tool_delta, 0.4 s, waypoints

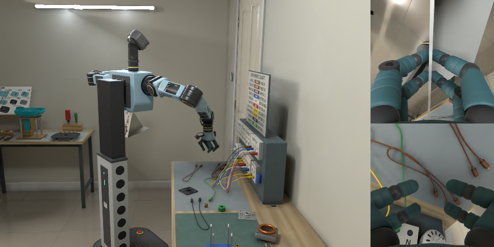R 146 579 1899, 6 100 4, -53 0 85, 31, tips 19 -23 109, 19 24 109, -19 24 109, -19 -24 109. L -468 353 2551, -20 97 -15, 78 25 58, 0, tips 19 4 129, 19 -9 129, -19 -9 130, -19 3 129. Base. Camera 713, 0 21 98, 100 -1 0

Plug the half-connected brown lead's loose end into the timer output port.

R431518590499500486499i500499500m500500500r500500500 L500500499500500500500t499482490i500533475m501538468r501466473 B500500500
